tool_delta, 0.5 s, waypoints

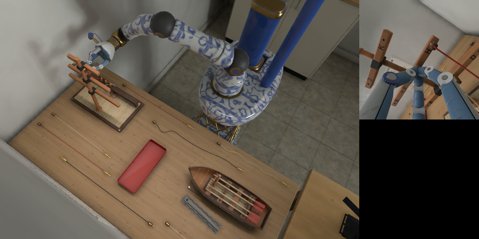R -353 893 726, -56 0 -83, 1 100 -1, 0, tips 0 -7 147, 5 2 146, -5 2 146. Base. Camera 1152, 5 88 47, 100 -6 0

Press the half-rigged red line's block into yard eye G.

R499500515500499500555t500535472i461479457m540479456 B500500501
